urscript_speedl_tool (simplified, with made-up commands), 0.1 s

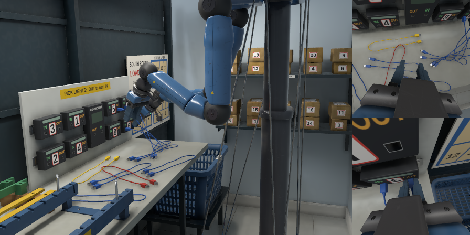R -239 391 1903, -64 73 23, 33 0 94, 15. L -199 265 1426, -40 86 33, 63 -1 78, 34. Base. Camera 495, 0 19 98, 100 3 0

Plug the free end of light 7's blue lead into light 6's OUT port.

right: speedl(in_tool([0.000, 0.000, 0.000, 0.00, 0.00, 0.00]), a=5)
right: rq_move(185)
left: speedl(in_tool([0.028, 0.001, 0.164, -0.44, 0.14, 0.53]), a=5)
left: rq_move(162)
set_base([-0.004, 0.000, -0.01])
